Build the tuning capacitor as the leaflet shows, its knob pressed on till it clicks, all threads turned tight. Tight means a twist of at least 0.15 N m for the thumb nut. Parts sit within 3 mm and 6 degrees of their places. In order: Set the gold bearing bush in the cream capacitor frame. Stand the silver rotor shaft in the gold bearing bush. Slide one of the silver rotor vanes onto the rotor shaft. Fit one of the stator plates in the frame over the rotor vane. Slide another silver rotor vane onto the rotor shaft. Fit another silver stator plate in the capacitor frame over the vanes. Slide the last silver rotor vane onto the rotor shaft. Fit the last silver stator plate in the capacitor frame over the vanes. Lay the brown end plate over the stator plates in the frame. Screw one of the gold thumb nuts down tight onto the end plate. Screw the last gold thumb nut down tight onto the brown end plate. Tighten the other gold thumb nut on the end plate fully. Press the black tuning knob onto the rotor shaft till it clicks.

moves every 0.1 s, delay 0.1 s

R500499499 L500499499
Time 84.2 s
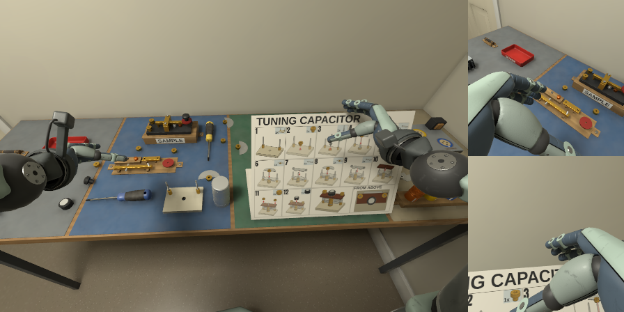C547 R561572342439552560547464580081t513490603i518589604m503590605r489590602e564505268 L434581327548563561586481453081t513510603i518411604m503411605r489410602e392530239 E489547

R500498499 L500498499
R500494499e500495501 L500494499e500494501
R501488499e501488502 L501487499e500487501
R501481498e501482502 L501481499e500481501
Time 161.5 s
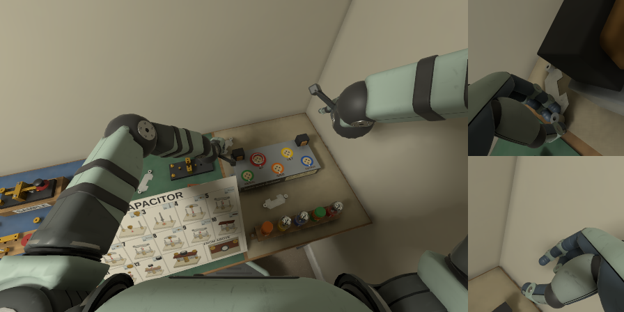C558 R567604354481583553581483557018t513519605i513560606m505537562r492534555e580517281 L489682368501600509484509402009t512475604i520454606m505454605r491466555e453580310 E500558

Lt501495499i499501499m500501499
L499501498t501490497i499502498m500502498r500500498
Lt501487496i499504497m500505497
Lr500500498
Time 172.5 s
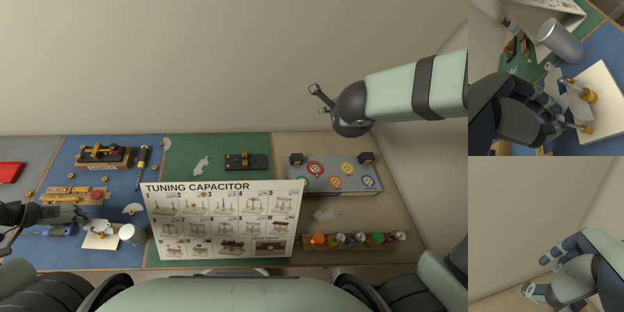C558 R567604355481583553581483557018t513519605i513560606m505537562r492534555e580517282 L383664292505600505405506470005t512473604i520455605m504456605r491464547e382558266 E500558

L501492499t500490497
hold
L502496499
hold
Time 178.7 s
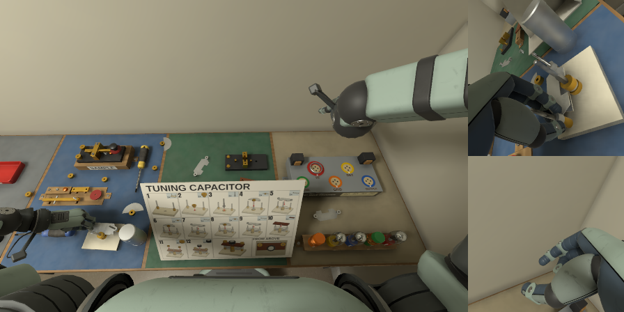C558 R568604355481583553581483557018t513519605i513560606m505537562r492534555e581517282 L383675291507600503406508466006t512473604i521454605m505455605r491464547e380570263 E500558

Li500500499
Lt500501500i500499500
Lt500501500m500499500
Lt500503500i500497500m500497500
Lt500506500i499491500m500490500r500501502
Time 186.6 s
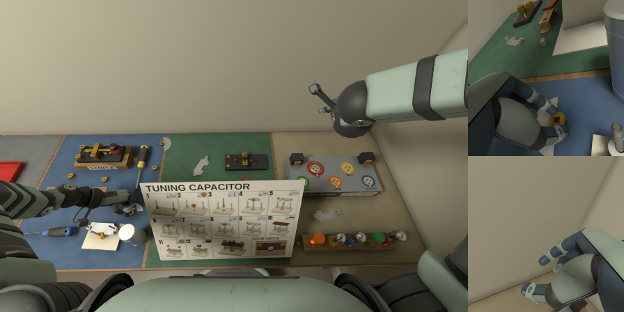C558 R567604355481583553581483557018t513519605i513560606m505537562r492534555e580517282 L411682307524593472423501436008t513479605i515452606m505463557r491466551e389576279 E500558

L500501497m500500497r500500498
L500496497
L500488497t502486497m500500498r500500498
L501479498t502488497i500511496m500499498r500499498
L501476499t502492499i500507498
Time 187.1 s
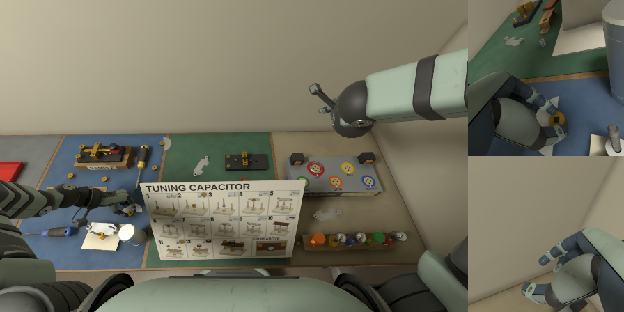C558 R568604354481583553581482557018t513519605i513560606m505537562r492534555e581517281 L411679306524593472423500436008t512478605i515452606m505463554r491466549e389572278 E500558

L501483499t502493499i500506498m500499500r500499499
Lm500500502
L501498499499500500500t501493498i501507498r500500501
hold
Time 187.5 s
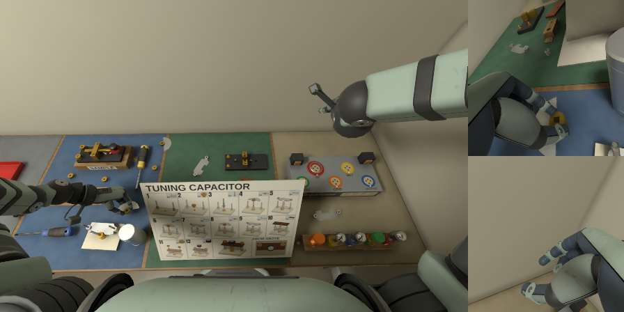C558 R568604354481583553581483557018t513519605i513560606m505537562r492534555e580517282 L411674306524593472423500436009t514479605i513451606m505462555r491465548e388568278 E500558

hold
L496485494501502500500
L492469488502505500500
L488457483502507500500e498461487
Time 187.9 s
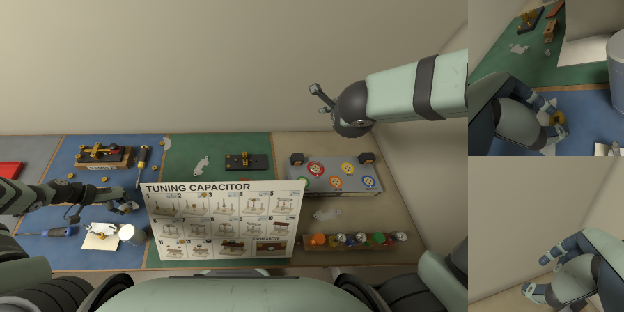C558 R568604354481583553581483557018t513519605i513560606m505537562r492534555e581517281 L410671305523593471422500438009t514478604i513451606m505463555r491465549e388562276 E500558

L485452479502509501500t499493499i501508498m500500501e499457483
L480453474502509500500t500492498i502510497e502459483
L477460470502509500500t500490498i502511496m500500499r500500499
L475482469502509500500t501489498i502511496m500500498r500499499
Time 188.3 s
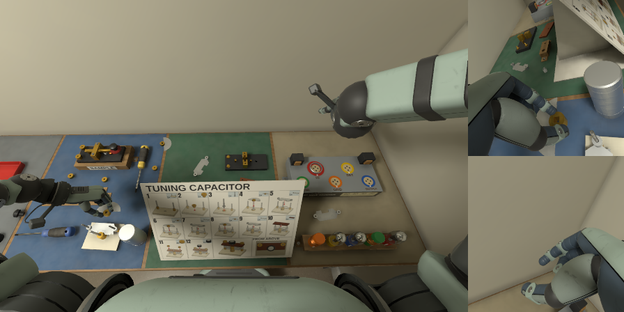C558 R568604354481583553581483557018t513519605i513560606m505537562r492534555e581517282 L402652296519594472415502447009t513479605i513451606m505463556r491465549e388546270 E500558

L477504472502508500500t501487497i502512496r500499498
L485520481501505500500t501486496i502513495m500500498
L494524492500503500500
L499516498t501490498i501510497
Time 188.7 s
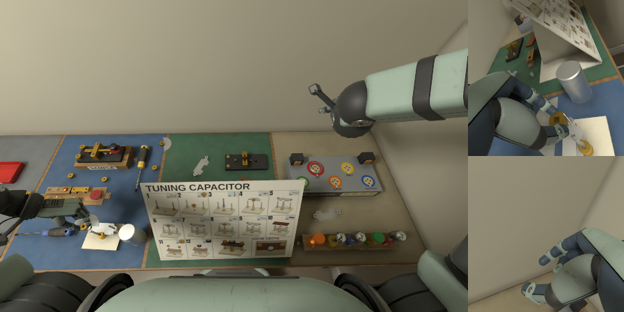C558 R568604355481583553581482557018t513519605i513560606m505537562r492534555e581517282 L395655287517595473410503456008t513478605i514452606m505462554r491464547e386551269 E500558

L501505499t501493499i501507498
Lm500500502r500501501
Lr500501502
L501499499
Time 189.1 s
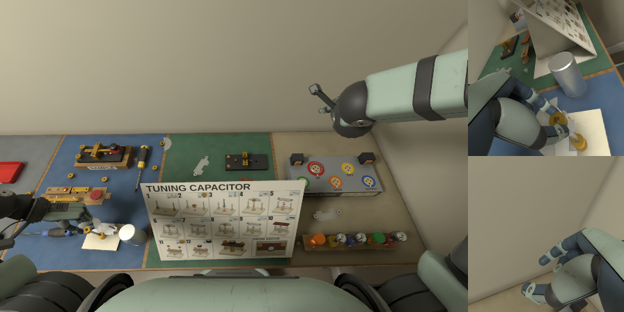C558 R568604354481583553581483557018t513519605i513560606m505537562r492534555e581517282 L394658286517595472410503456009t513479605i514451606m505463554r491464548e386552269 E500558

L501502499501498499500
L501506499501496498500
L501507498
L500507498500498500500
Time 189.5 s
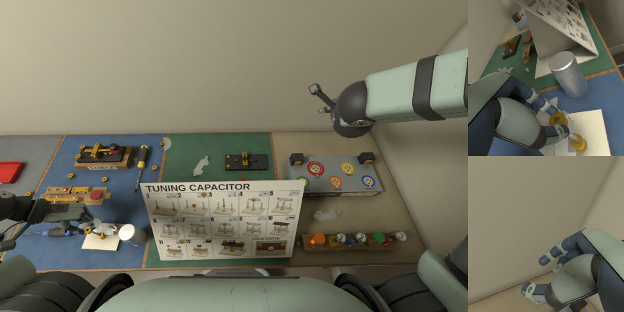C558 R568604354481583553581483557018t513519605i513560606m505537562r492534555e581517282 L394659286519594473412505454009t513479605i514451606m505462555r491465549e384555267 E500558

L501507499
L501506499
L501504499
L501501499501500500500
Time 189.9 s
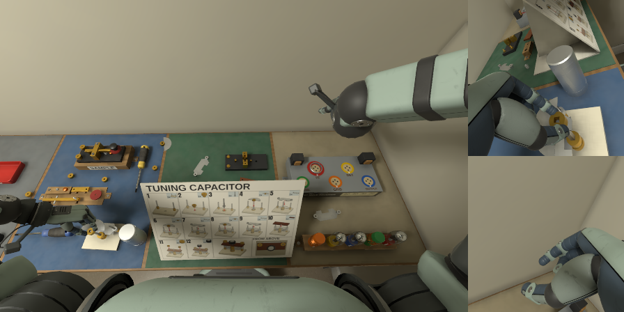C558 R568604355481583553581483557018t513519605i513560606m505537562r492534555e581517282 L394662286519594474412505453009t513479605i514451606m505462555r491465549e383557267 E500558

hold
hold
L501504499
L501509499
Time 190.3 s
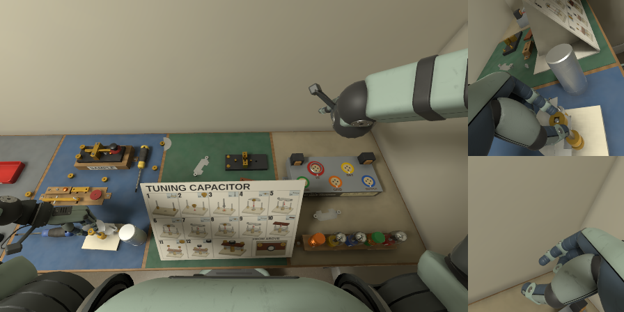C558 R568604355481583553581483557018t513519605i513560606m505537562r492534555e581517282 L394663286519595474412505453009t513479605i514451606m505462555r491465549e383558267 E500558

L500513499
L500513499500500501500
L501512499
L502511499
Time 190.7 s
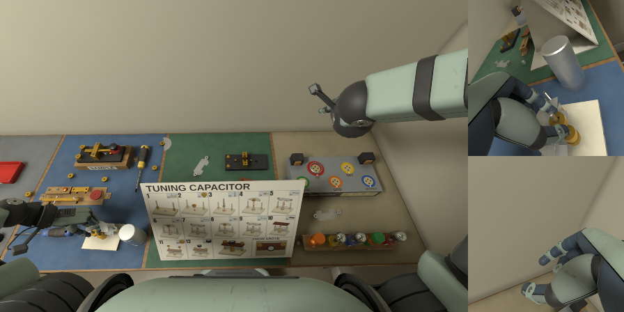C558 R568604355481583553581483557018t513519605i513560606m505537562r492534555e581517282 L394668286519595474412505453009t513479605i514451606m505462555r491465549e383562267 E500558

L501512499
L500511499500500501500
L501506499
hold
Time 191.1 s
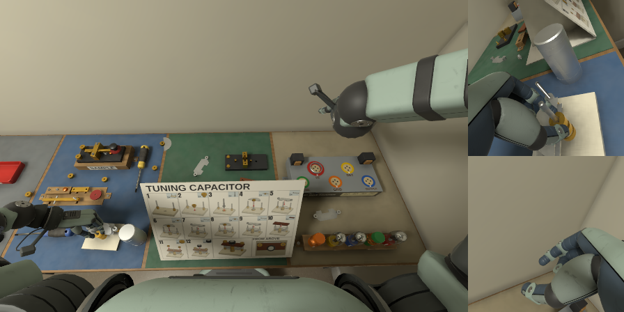C558 R568604355481583553581483557018t513519605i513560606m505537562r492534555e581517282 L394673286518595474412504453009t513479605i514451606m505462555r491465549e383567268 E500558

L501499499
hold
L501499499t500495499i500506498m500500501r500500501
Lt500498500i500502500r500500501
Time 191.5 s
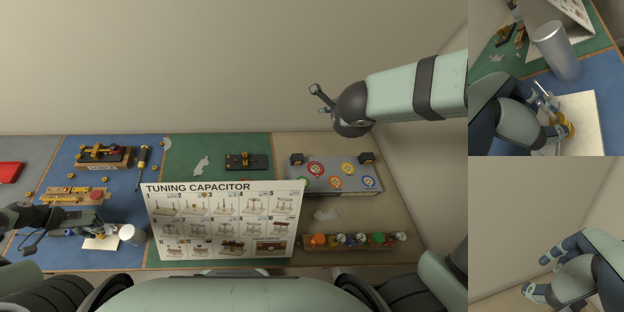C558 R568604355481583553581483557018t513519605i513560606m505537562r492534555e581517282 L394673286518595474412504453009t513479605i514451606m505462555r491465549e383567268 E500558

Lt500501500i500499500m500500499r500500499
Lm500500499r500500499
Lt500501500i500499500
Lt500501500i500499500
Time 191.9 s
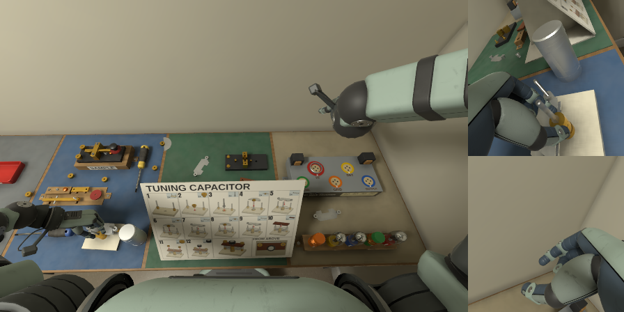C558 R568604355481583553581483557018t513519605i513560606m505537562r492534555e581517282 L394673286518595474412504453012t513480605i513450606m505462555r491465549e383567268 E500558

Lt500503500i500497500
Lt500505499i499493499m500500502r500501502
Lt500505499i499490499m500501503r500501504
Lt500502499m500500503r500501505
